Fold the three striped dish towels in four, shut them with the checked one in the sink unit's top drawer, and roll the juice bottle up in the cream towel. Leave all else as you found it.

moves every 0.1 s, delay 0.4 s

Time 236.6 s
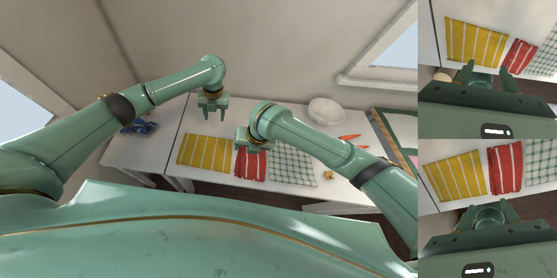C560 R530619306497599515599505484056e596583272 L503619343506600496598493483057e436570312 E508560

R500519500e504512508 L500519499e497517506
R500520500e504513508 L500520500e498517506
R500520500e504513508 L499520500e498517506
R500519499e504513508 L499519500e497517506
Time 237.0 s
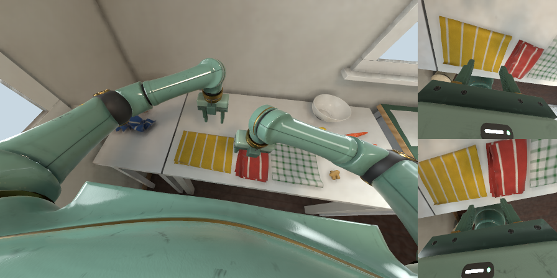C560 R530620304497599514599505484056e599578273 L503620341507600495598493483057e434568313 E508560

R500519500e503514508 L500519500e498516507
R500521500e503515508 L500521499e498517507
R500520500e503514508 L500520499e498517507
R500519500e503513508 L500519500e498517507
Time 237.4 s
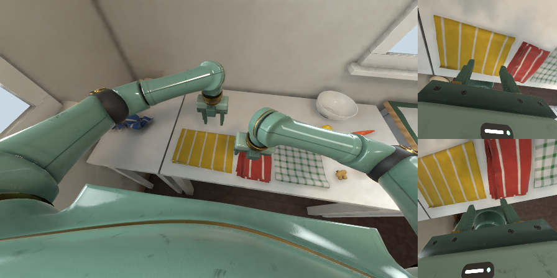C560 R530620302497599514598505483056e600574274 L502620338506600496598493483057e432567313 E508560

R500519499e503514508 L500519499e498517507
R500519499e503514509 L500519499e498516507
R500518500e502514510 L500518500e498516508
R499519500e502514510 L500519500e498516508
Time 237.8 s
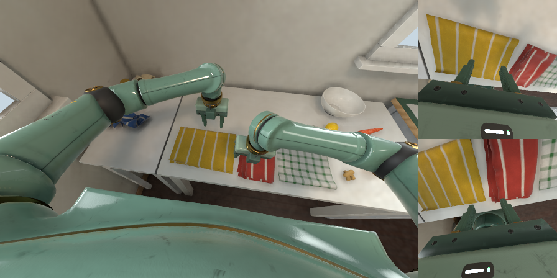C560 R529620299497599514598505483056e601572275 L502620335507600496598493483057e431565312 E508560

R500520499e502513510 L500519500e498515508
R500520499e502512511 L499520499e498514509
R500517500e502510512 L499518499e497513510
R499513500501500500500e502507514 L500512500e498510511
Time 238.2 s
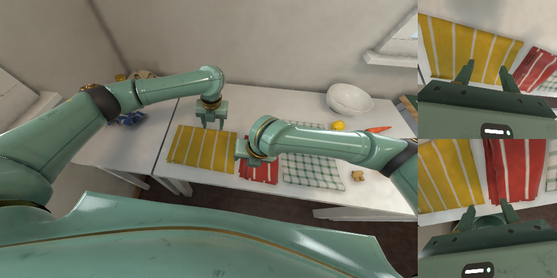C560 R529619296497599514598505483056e602569275 L501619332507600496598493483057e429564312 E508560

R499507500e501501512 L500506500e499503509
Re501496507 Le499498505
R500499499
hold
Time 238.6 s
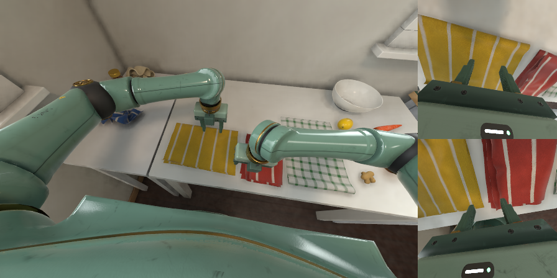C560 R528618292497599514598505483056e602565276 L501618328507600496598493483057e427561312 E508560

hold
hold
R493503501 L514503504500500502500
R485506502 L528505508501500505500
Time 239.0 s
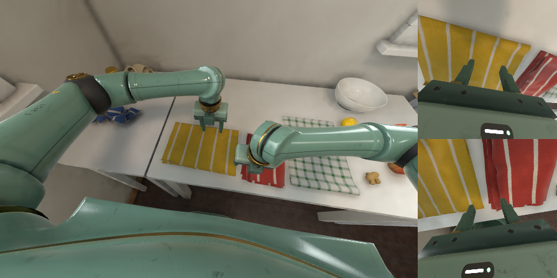C560 R528616291497599515598505483056e602562279 L501616327507600496598493483057e427558314 E508560

R482507504 L535507510501500506500
R482506504 L535507510501500505500
R482506503 L533506510502500505500
R483506502500499500500 L531505509502500505500
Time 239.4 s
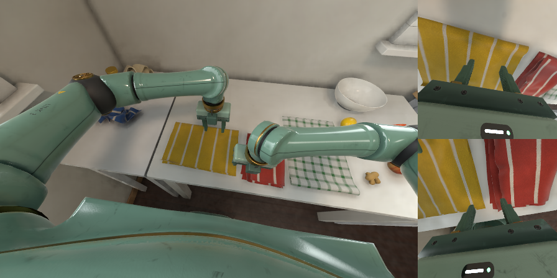C560 R526617291497599514598505483056e601562280 L505617329505600495598495483057e430559314 E508560

R489504501 L521503506
hold
R499499500
hold
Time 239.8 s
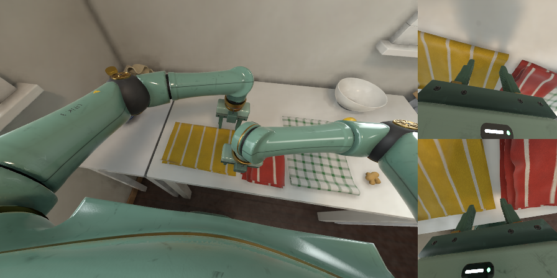C560 R519620292497599514598505483056e593565284 L517620332497600496599502483057e450558313 E508560

R500501500 L501501499
R500507500 L503507499
R500514499 L505514498
R501517499 L506518498
